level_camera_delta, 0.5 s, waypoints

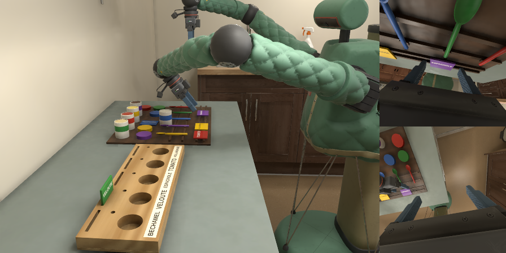R 6 135 1605, 0 100 0, 7 0 100, 110. L 13 377 1325, 61 79 -5, 7 0 100, 78. Base. Camera 429, 0 34 94, 100 1 0

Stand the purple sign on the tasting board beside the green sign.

L518523498 B500500500
